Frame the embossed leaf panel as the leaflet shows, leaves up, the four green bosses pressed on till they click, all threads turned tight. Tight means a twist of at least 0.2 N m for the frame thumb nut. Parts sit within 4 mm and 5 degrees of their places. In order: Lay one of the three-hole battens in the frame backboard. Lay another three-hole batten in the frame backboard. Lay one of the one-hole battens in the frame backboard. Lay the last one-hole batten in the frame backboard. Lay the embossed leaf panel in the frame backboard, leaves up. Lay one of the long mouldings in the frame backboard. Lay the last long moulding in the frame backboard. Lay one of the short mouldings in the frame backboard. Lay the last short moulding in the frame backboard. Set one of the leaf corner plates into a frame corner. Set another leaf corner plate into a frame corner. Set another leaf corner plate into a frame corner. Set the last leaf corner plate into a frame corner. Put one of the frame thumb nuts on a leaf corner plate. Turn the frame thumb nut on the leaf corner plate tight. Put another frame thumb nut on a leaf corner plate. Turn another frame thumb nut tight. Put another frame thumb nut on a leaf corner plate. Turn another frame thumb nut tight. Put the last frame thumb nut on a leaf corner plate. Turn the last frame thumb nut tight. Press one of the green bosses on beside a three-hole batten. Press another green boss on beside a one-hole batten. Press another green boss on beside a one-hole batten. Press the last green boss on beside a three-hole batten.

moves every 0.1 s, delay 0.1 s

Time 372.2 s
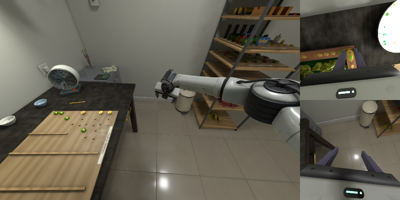C540 R526611385507585552593514466096e569537294 L295619247500600500505500600033e363542217

L500500500500496500500
L500500500500478500500
L500500500500459500500
L500500500500450500500
L500500500500449500500
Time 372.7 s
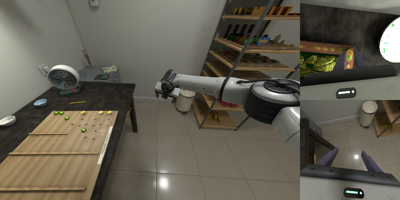C540 R526611385507585552593514466096e569537294 L295619247500600500463500593033e363542217

L500500499500449500500
L500500499500449500500
L500500500500449500500
L500500500500453500500
L500500500500471500500
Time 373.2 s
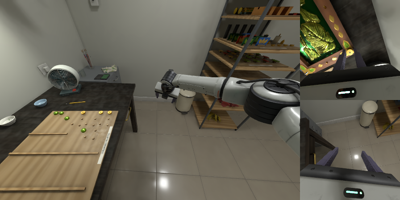C540 R526611385507585552593514466096e569537294 L295619247500600500402500521033e363542217

hold
hold
L500500500500500500468
hold
hold
hold
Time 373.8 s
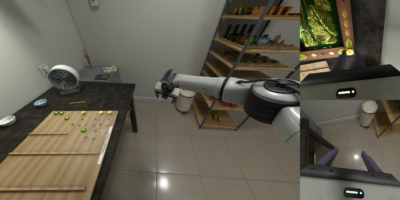C540 R526611385507585552593514466096e569537294 L295619247500600500400500505025e363542217

hold
hold
L500500500500503500500
L500500500500517500500
L500500500500529500500
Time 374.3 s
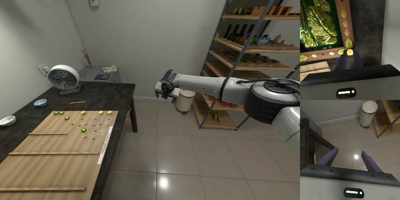C540 R526611385507585552593514466096e569537294 L295619247500600500401500510024e363542217

L500500500500521500500
hold
hold
L499500500500500500510
L499500500500500500509
hold
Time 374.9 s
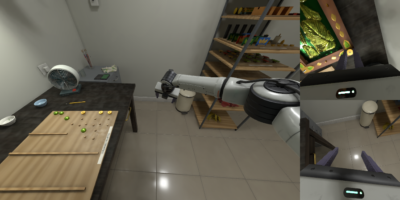C540 R526611385507585552593514466096e569537294 L295619247500600501406500534024e363542217

hold
L501500500500497500500
L501500500500478500500
L500500499500459500500
L500500500500451500500
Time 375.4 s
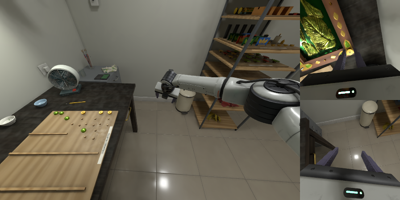C540 R526611385507585552593514466096e569537294 L295619247500600501401500511033e363542217

L500500500500453499500
L500500500500471499500
L500500500500490500500
hold
L500500500500500500468
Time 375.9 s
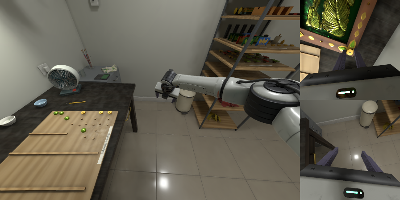C540 R526611385507585552593514466096e569537294 L295619247500600500409500458033e363542217

hold
hold
hold
L500500500500504500500
L500500500500521500500
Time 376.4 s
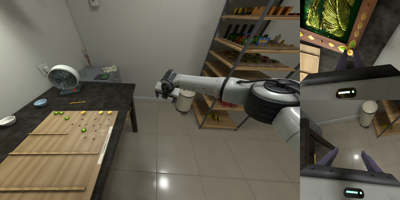C540 R526611385507585552593514466096e569537294 L295619247500600500409500458024e363542217

L500500500500539500500
L500500500500547500500
L500500500500548500500
L500500500500549500500
L500500500500549500500
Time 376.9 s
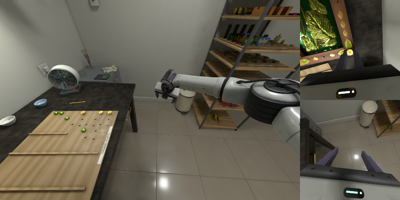C540 R526611385507585552593514466096e569537294 L295619247500600500403500525024e363542217

L499500500500548500500
L499500500500545500500
L499500500500528501500
hold
L499500501500501500500
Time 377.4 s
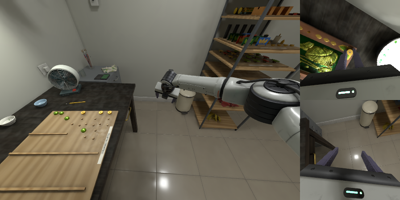C540 R526611385507585552593514466096e569537294 L295619247500600500451500587024e363542217

hold
hold
L499500501500500501510
L499500500500500501509
hold
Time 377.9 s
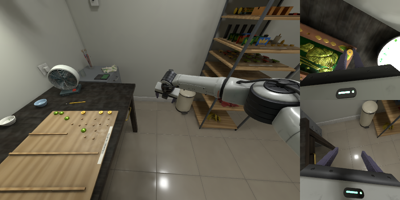C540 R526611385507585552593514466096e569537294 L295619247500600500452500587024e363542217

hold
L500500500500496500500
L500500500500478500500
L500500500500459500500
L500500500500451500500
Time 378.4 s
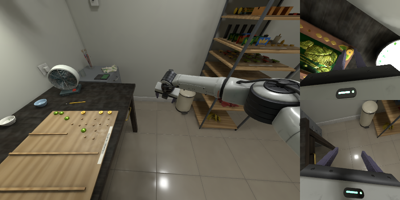C540 R526611385507585552593514466096e569537294 L295619247500600500432500574033e363542217

L500500500500449500500
L500500500500449500500
L500500500500449500500
L500500500500449500500
L500500500500453500500
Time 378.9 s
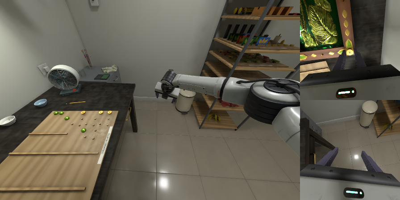C540 R526611385507585552593514466096e569537294 L295619247500600500400500495033e363542217

L500500500500471500500
hold
hold
L501500500501500500468
hold
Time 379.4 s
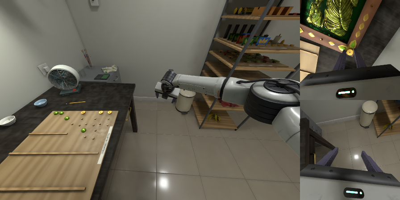C540 R526611385507585552593514466096e569537294 L295619247500600500413500451033e363542217

hold
hold
hold
hold
L500500500500504499500
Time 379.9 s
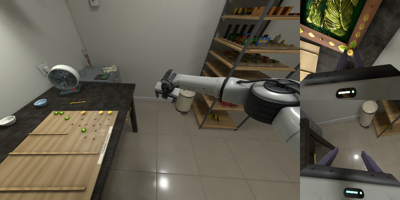C540 R526611385507585552593514466096e569537294 L295619247499600500413500451024e364542216

L500500500500521499500
L500500500500539500500
L500500500500547500500
L500500500500548500500
L500500500500548500500
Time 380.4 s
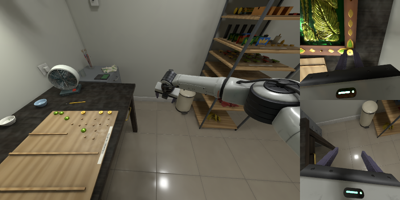C540 R526611385507585552593514466096e569537294 L295619247500600500400500509024e363542217

L500500500500549500500
L500500500500549500500
L499500500500545501500
L499500501500528501500
hold
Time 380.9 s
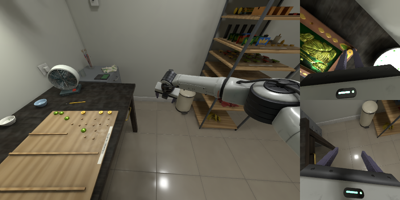C540 R526611385507585552593514466096e569537294 L295619247500600500438500579024e363542217

L499500501500502500500
hold
hold
L499500501500500501510
L499500501500500501509
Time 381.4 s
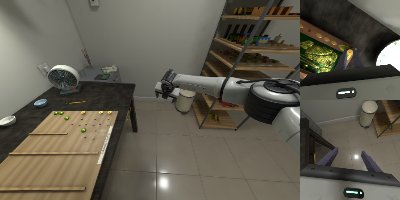C540 R526611385507585552593514466096e569537294 L295619247500600500445500584024e363543217

hold
hold
L500500500
hold
L500500499500496500500
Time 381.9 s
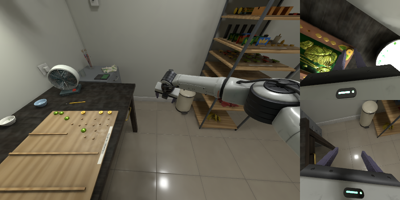C540 R526611385507585552593514466096e569537294 L295619247500600500446500584033e363542217

L500500500500478500500
L500500500500459500500
L500500500500451500500
L500500500500449500500
L500500500500449500500
